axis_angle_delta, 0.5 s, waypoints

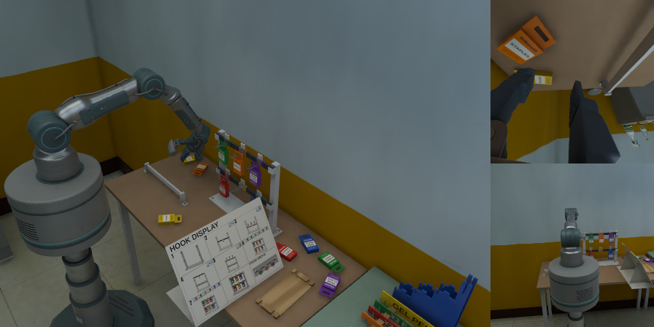R 639 -112 106, 14 59 -80, -83 51 24, 62. Base. Camera -760 -1264 1240, 73 41 -55, 50 -87 1

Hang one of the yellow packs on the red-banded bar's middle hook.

position: 4.3 1.9 -0.6; rotation: -0.39 -0.29 0.88 44.6
base: 0.0 0.0 0.0
